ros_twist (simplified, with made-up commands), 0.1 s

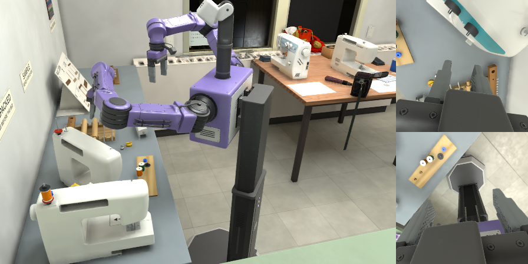R 359 1 446, 0 0 -100, 0 -100 0, 94. L 543 235 303, 21 11 -97, 93 28 24, 34. Base. Camera -374 1258 973, 34 -80 -49, -92 -40 2

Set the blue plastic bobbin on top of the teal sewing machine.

right_twist: {linear: {x: 0.000, y: 0.000, z: 0.000}, angular: {x: 0.00, y: 0.00, z: 0.00}}
right_gripper: {position: 0.094}
left_twist: {linear: {x: -0.106, y: -0.134, z: -0.164}, angular: {x: -0.15, y: 0.17, z: 0.35}}
left_gripper: {position: 0.034}
cmd_vel: {linear: {x: 0.000, y: 0.000}, angular: {z: 0.00}}
